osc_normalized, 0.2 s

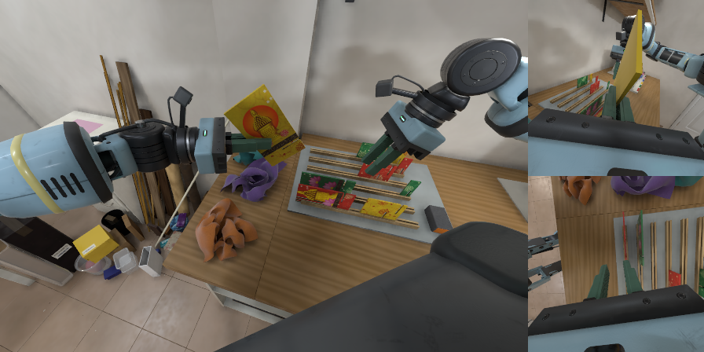R 401 -352 215, 12 33 -93, 89 -46 -5, 26. L 474 -133 280, -21 -98 -5, -98 21 1, 3. Base. Camera 189 -27 510, 64 -23 -73, -34 -94 0

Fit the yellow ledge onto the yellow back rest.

[-0.079, -0.182, -0.159, -0.195, 0.084, -0.075, 0.53, 0.000, 0.000, 0.000, 0.000, 0.000, 0.000, 1.00, 0.000, 0.000, 0.000]
